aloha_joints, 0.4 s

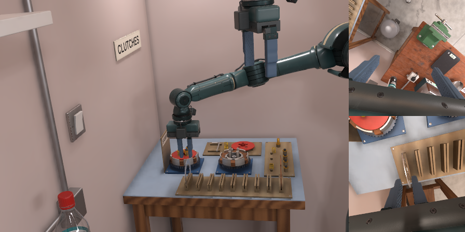R joints 71 35 -74 51 75 -85 -53, 595 -334 125, -1 0 -100, -92 38 1, 21. L joints 139 22 -127 58 -45 103 -154, 516 213 537, 0 0 -100, 0 100 0, 110. Torso joints 500. Base. Camera 823 1022 724, -14 -94 -31, -98 18 -9
[2.433, 0.377, -2.225, 1.014, -0.783, 1.796, -2.682, 1.00, 1.244, 0.605, -1.293, 0.885, 1.307, -1.479, -0.921, 0.19, 0.500, 0.000, 0.000, 0.000]

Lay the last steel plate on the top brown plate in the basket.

[2.433, 0.377, -2.225, 1.015, -0.783, 1.796, -2.681, 1.00, 1.213, 0.584, -1.293, 0.846, 1.295, -1.440, -0.936, 0.19, 0.500, 0.000, 0.000, 0.000]
